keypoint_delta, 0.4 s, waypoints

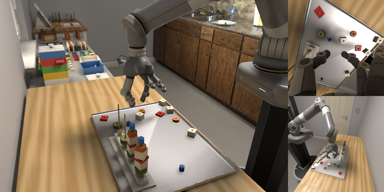R -22 400 800, 0 100 -1, 69 0 72, 34, tips 0 -30 176, 30 121 160, 0 27 178, -30 124 158. Base. Camera 519, 0 44 90, 100 -1 0

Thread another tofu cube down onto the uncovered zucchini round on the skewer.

R508552539500500495498499508t500500500i500503497m500501500r500501499
